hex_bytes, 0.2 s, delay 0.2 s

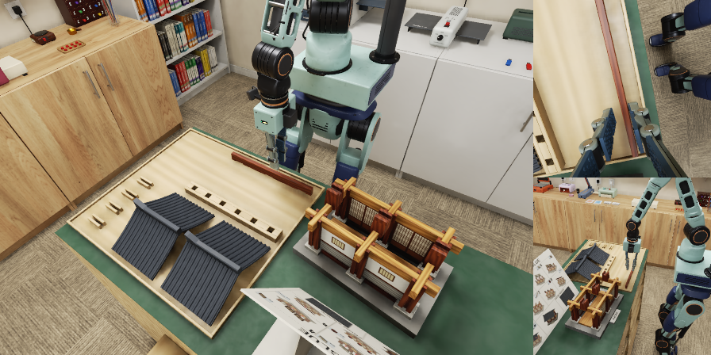R -6 599 644, 0 100 0, 54 0 84, 23. Base. Camera 691, -4 72 69, 100 6 0

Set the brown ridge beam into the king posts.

7FE80680F8187FA819D59800800800
